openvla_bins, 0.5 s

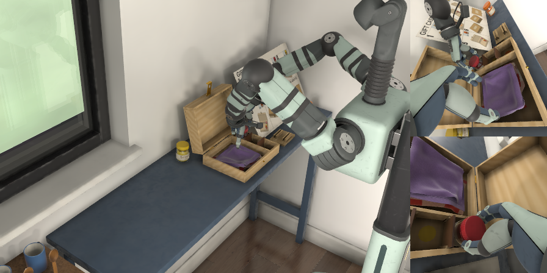R 147 -31 2023, 5 86 52, -96 18 -21, 38, tips 13 13 104, 20 65 105, 5 63 105, -9 36 47. L 123 13 1830, -2 85 53, -14 52 -84, 62, tips 12 -2 104, 20 -76 105, 5 -77 105, -9 -34 55. Base. Camera 1119, 2 -84 -54

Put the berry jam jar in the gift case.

128 128 128 128 128 128 128 127 114 130 129 136 129 128 134 129 128 128 128 87 134 107 128 128 128 195 128 128 128 128 128 128 128 128 128 128 128 128 128 128 128
